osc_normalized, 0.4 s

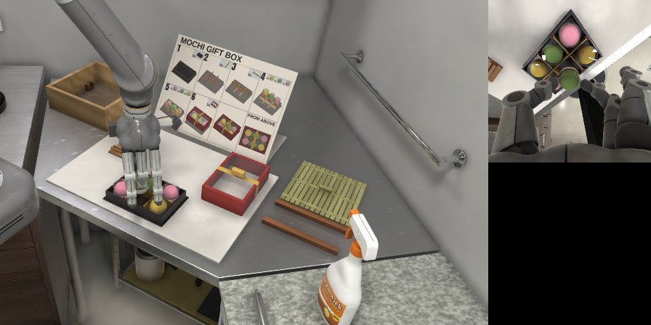R 406 -130 119, -2 -2 -100, -70 -72 3, 41, tips 0 -33 176, 30 98 176, 0 31 178, -30 95 176. Camera -260 -666 845, 73 29 -62, 45 -88 12

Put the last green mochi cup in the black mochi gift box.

[0.002, -0.002, -0.134, 0.000, -0.001, 0.014, 0.65, 0.000, 0.000, 0.000, 0.000, 0.000, 0.000, 0.000, 0.000, 0.000, 0.000, 0.000, 0.000]
